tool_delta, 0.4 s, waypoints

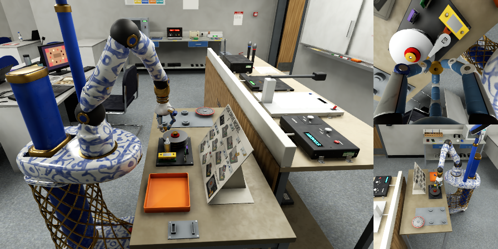R -116 563 1015, 1 100 0, -97 1 -23, 23, tips 0 -19 146, 17 10 146, -17 10 146. Base. Camera 1512, 0 47 88, 100 0 0

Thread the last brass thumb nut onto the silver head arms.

R547497515500499429485t500512495i485491492m515492493 B500500500
